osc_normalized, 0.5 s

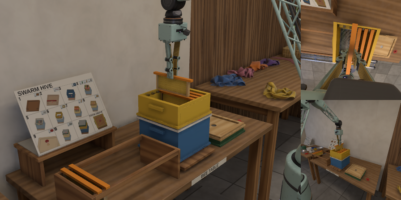R 735 13 434, 0 0 -100, 0 -100 0, 19. Base. Camera -290 1264 874, 64 -69 -34, -73 -68 -1

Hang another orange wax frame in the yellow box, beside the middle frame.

[0.000, -0.002, -0.147, 0.000, 0.000, 0.000, 1.00, 0.000, 0.000, 0.000]
